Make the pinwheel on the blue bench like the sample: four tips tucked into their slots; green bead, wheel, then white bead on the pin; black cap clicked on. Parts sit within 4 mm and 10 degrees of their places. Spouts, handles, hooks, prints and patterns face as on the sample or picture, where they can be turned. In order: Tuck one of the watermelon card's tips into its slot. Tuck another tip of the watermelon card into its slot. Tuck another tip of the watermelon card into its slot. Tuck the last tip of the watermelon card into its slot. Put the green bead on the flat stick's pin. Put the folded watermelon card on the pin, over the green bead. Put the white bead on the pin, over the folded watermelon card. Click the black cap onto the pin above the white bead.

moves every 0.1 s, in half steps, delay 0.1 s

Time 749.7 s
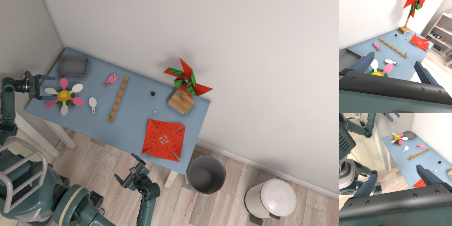C566 R476817320443555561562479576110e491837231 L379834424587545520524497403110e310871376

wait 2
B500498500
B500495500
B500493501
B501491501
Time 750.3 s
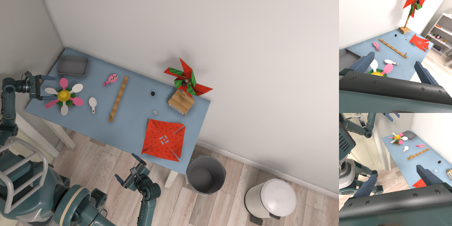C566 R477817319443555561562479576110e492837231 L380834423587545520524497403110e311871376

B501489501
B501487501
B500485501
B500483502
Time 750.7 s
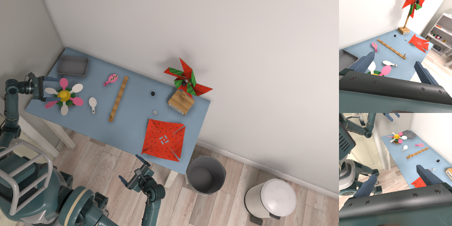C566 R481817318443555561561479576110e497837229 L384834422587545520524497403110e315871374

B501481502
B501479502
B501477502
B501475502
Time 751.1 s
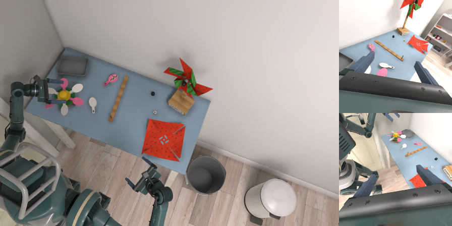C566 R489817315443555561561479577110e505837227 L392834418587545520524497403110e323871371

B501474502
B501472503
B502471503
B502469503
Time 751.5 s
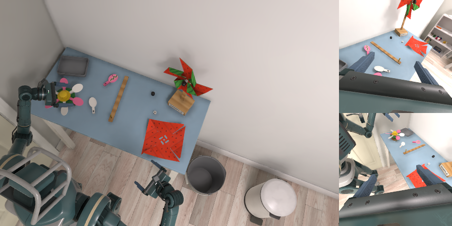C566 R500817311442555560560479577110e516837223 L402834414587545521525497403110e333871366

B501468503
B501467503
B502466503
B502465503
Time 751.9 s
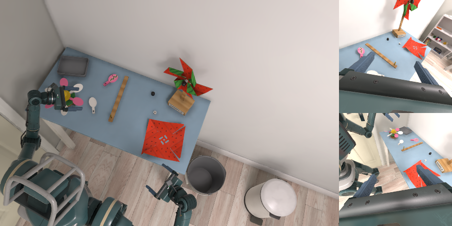C566 R513817307442555560559479578110e530837219 L414834408587545522526497404110e345871360

B502463503
B501462503
B501462503
B502462504
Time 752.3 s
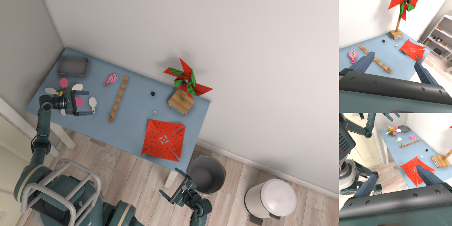C566 R529817302441555559559479578110e545837215 L428834403586545523527497404110e360871354

B502462504
B502461504
B502461503
B502460503
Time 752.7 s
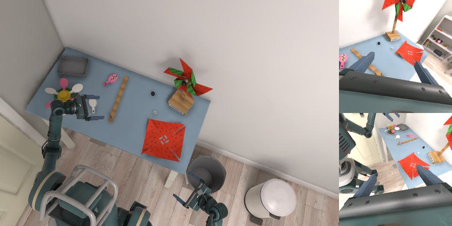C566 R544817297440555558558479579110e562837210 L443834397586545524528497404110e375871347

B502460504
B502461504
B501462503
B501462503
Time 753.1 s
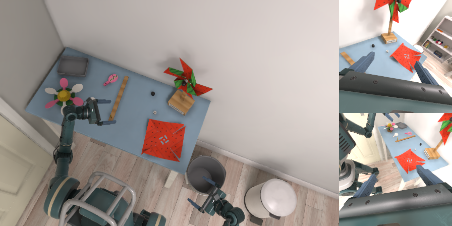C566 R561817293440555558557479579110e579837206 L458834391586545525529497404110e391871341

B502462504
B502462504
B502463503
B502464503
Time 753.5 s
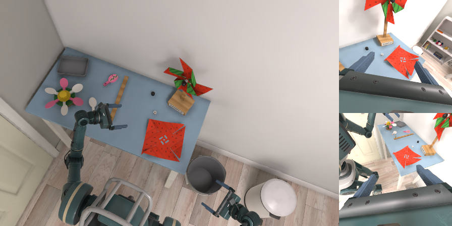C566 R576817288439555557556479580110e596837202 L473834386586545526530497405110e406871334

B502465503
B501467503
B501468503
B501469503
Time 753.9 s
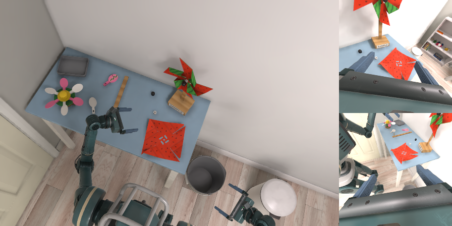C566 R591817285438555557555479581110e611837198 L486834381585545526531497405110e420871329

B501470503
B501472502
B502473502
B502475502
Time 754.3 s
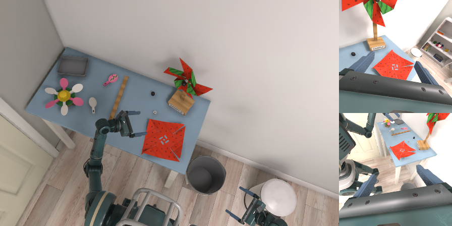C566 R603817281438555556555479581110e624837195 L497834377585545527532497405110e432871324

B501477503
B501479502
B501480502
B501482501
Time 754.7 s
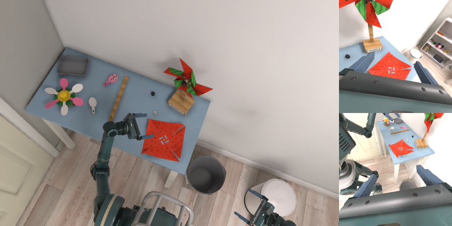C566 R612817279438555556554479581110e635837193 L506834374585545528533497406110e441871321

B500485501
B500487501
B500489502
B501490501
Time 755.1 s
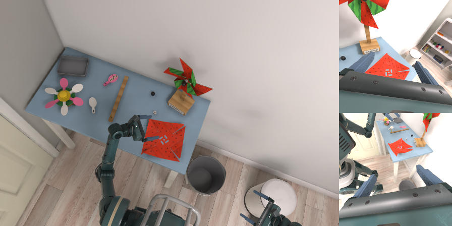C566 R618817277437555555554479582110e642837191 L512834372585545528533497406110e448871318

B501493500
B500495500
hold
hold
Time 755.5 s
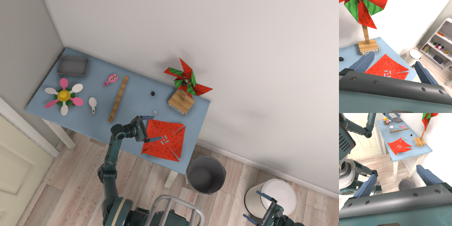C566 R621817277437555555554479582110e645837190 L514834371585545528533497406110e451871317

hold
R481536512506496513460 L484536490502496494460
R460572522511494523460 L469572478503492491460
R451582529512494526460 L468584471504490489460
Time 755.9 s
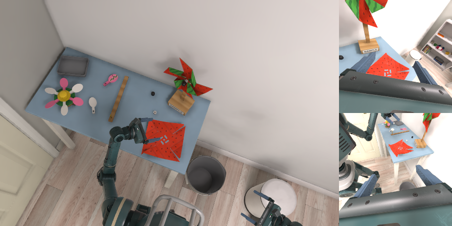C566 R618823279433549556553480582103e644839189 L512839369585542530535496406100e450874314

R450576537512494526460e478530479 L475584468503490491460
R451572546512494526460e491514495 L493584461503490492460
R451566555510494525460e505504510 L507580456505490493460
R451560561511494523460e520492528 L526570450505490493460
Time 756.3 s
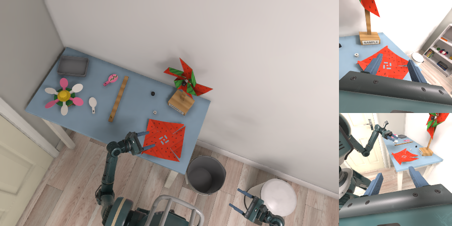C566 R609837286423532556553483583072e639846186 L508855363586536537541496409069e448888291

R451554565510496520460e533474544 L544558450503492497460
R458542559507498515460e536468553 L548542460500492500460
R467534552505498510460e528484553 L546528468499494502460
R472530547503500510464e510524550 L544524471499496504467
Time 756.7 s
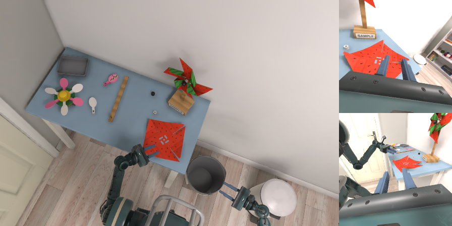C566 R597850301417515554553486584031e646842194 L517869352583533545548497412028e454895270

R468530554500500506500e494564557 L551526471494496511500
R460534564496498501500e487576572 L555530471489494519500
R455536573493498495500 L554534475487494525500e556504499
R453538579491500490500 L551538476484494526500e577504498
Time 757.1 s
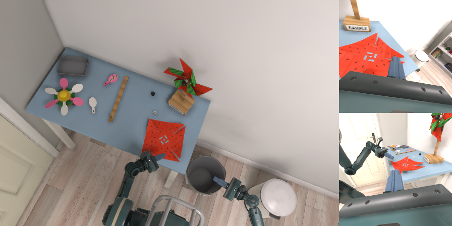C566 R591857312417512554553488584000e646853208 L527874346579541546551498414000e461897265

R453538583490500488500 L548544479482494527500e568502505
R454536586488500487500 L541548485482494527500e533498520
R454536587488502485500 L531546490484496526500e512496526
R454534587488502485500 L517536493489496519500e502498524
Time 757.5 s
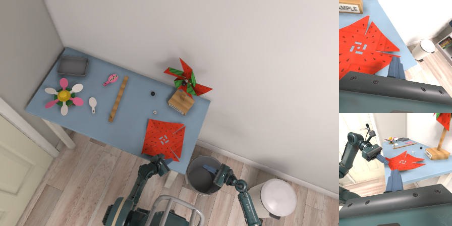C566 R581865330417521552551491585000e643861229 L538884341566562543556499417000e474897266

R456532586486502485500 L510522497494498511500e496500516
R458532587485502484500 L503510499
R458532587485502482500 L500502500
R457532589487502483500
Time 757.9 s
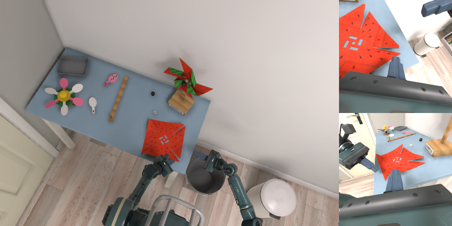C566 R570874352421537549551495586000e637862251 L540889340558571540557500418000e474897270

R460532588487502483500
R460532588485502482500
R461534586483502481500
R459540583486502480500
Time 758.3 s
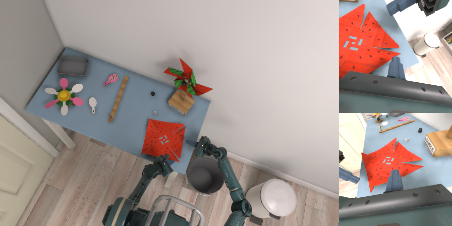C566 R560881371427552544550498586000e624858273 L540889340558571540557500418000e474897270

R464538572487502483500
R476532549490500488500
R488522528494502492500 L500500500499500502500
R497512514
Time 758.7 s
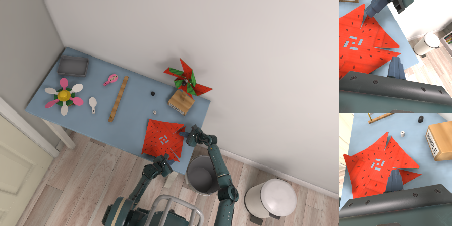C566 R553889384433563539550500587000e606851289 L540889340558571540557500418000e474897270

hold
hold
R500500500498500499500
hold
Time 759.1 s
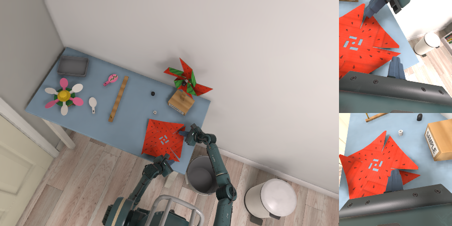C566 R553889385434564539551500586000e604850291 L540889340558571540557500418000e474897270

R500500500
hold
hold
R500520506500502500500 L517516506
R499540510499504502500 L531530513
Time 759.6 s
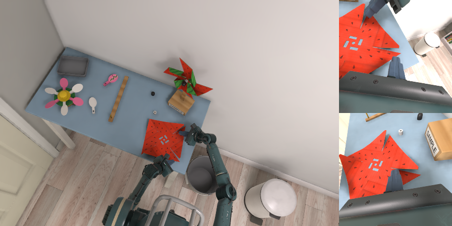C566 R553890386434564539551500586000e604850291 L540890340558571540557500418000e474897270

R500538506 L531534515
R501526503 L524532515e501500503
R500518500 L522520514e495498515
R500518500501500498500 L520506516
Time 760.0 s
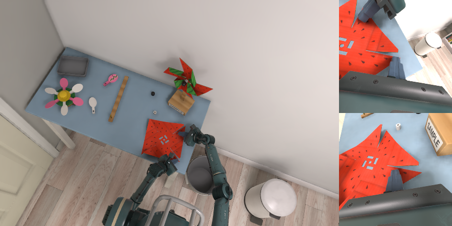C566 R553896387434563540552501585000e599852292 L547897343558571540557500418000e476896270

R503520499 L510490520e519496518
L497476526e520496522
L486464538e521494531
L479456548e523490542
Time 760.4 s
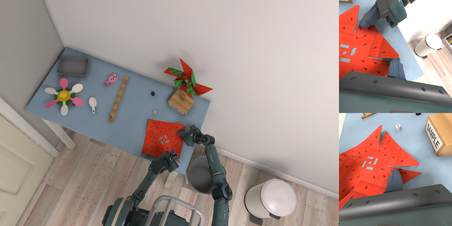C566 R553897387433562541552500585000e599852292 L548893348558571540557500418000e479895275

L473448556e526484552
L471446562e536478553
L466454564e536476549
L461468562e514478550
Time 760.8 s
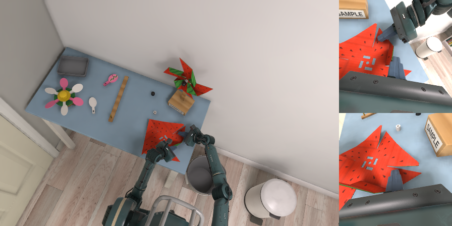C566 R553897387433562541552500585000e599852292 L542882361558571540557500418000e485892285

L455480565500500500500
L454490564
L466506547
L481524529
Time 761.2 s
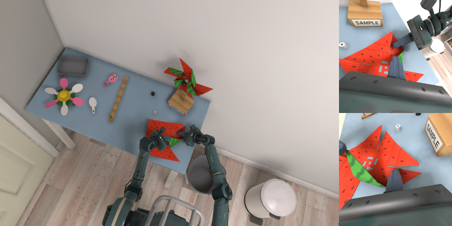C566 R553897387433562541552500585000e599852292 L533878374558571540557500418000e486887296

L488544521
L489558519
L494554511
L499542502
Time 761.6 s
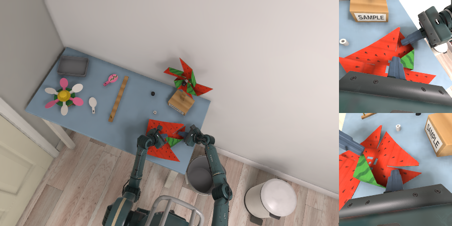C566 R553897387433562541552500585000e599852292 L530888378558571540557500418000e483888295

L503528499
L503514499
hold
hold
